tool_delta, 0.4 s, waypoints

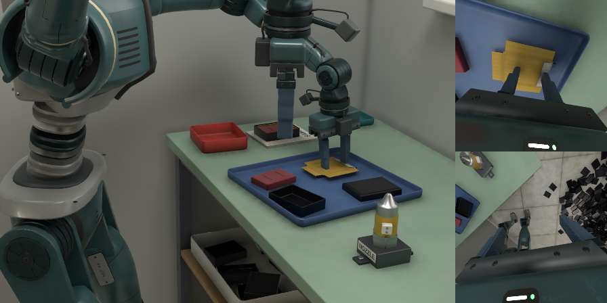R 87 342 1051, 0 100 0, -7 0 -100, 110. L 253 636 1628, 7 100 4, 87 -8 48, 45. Base. Camera 1514, 0 35 94, 100 -1 0

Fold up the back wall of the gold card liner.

R502500500500500500500 L501505504490500500524 B500500500
